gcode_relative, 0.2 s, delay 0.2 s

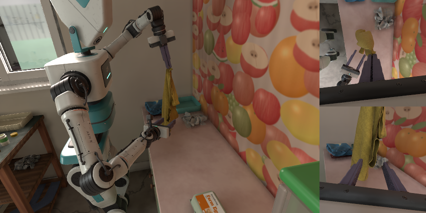R 422 31 173, 51 85 -17, 86 -51 0, 60. L 451 103 471, 21 3 -98, 96 17 21, 2. Base. Camera 324 -884 701, 6 90 -43, 99 -10 -8

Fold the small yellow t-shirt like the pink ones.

T2 G91 G1 X0.0 Y0.0 Z0.0 A0.0 B0.0 C0.0 S0.0
